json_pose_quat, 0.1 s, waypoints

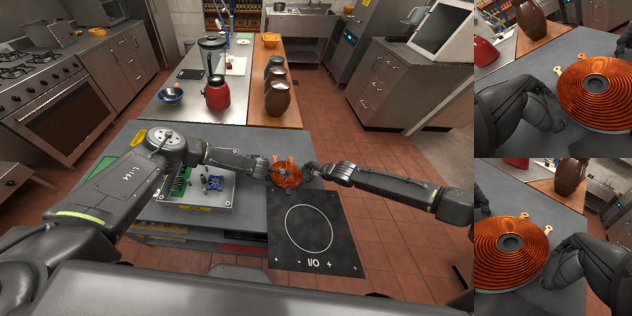R 537 -256 16, -3 30 -95, 100 0 -3, 31, tips 12 9 105, 13 70 105, 5 36 62, -8 34 55, -18 33 50. L 533 -92 15, -2 -29 -96, -100 -4 4, 31, tips 12 -9 104, 13 -70 106, 5 -36 63, -9 -34 56, -18 -33 50. Base. Head 6 52. Camera 130 6 623, 62 6 -78, 10 -99 0
{"right": {"position": [0.537, -0.256, 0.016], "rotation": [0.116, -0.702, -0.696, -0.095], "gripper": 0.031, "thumb": [0.012, 0.009, 0.105], "index": [0.013, 0.070, 0.105], "middle": [0.005, 0.036, 0.062], "ring": [-0.008, 0.034, 0.055], "little": [-0.018, 0.033, 0.050]}, "left": {"position": [0.533, -0.092, 0.015], "rotation": [0.116, 0.717, -0.681, 0.093], "gripper": 0.031, "thumb": [0.012, -0.009, 0.104], "index": [0.013, -0.070, 0.106], "middle": [0.005, -0.036, 0.063], "ring": [-0.009, -0.034, 0.056], "little": [-0.018, -0.033, 0.050]}, "base": [0.000, 0.000, 0.000], "head": [0.100, 0.899]}

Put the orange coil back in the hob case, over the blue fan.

{"right": {"position": [0.537, -0.243, 0.014], "rotation": [0.115, -0.706, -0.693, -0.093], "index": [0.013, 0.069, 0.105], "little": [-0.017, 0.033, 0.050]}, "left": {"position": [0.533, -0.106, 0.013], "rotation": [0.114, 0.714, -0.684, 0.093], "thumb": [0.013, -0.009, 0.104], "index": [0.012, -0.071, 0.106], "middle": [0.005, -0.036, 0.062], "ring": [-0.008, -0.033, 0.055], "little": [-0.018, -0.033, 0.049]}}
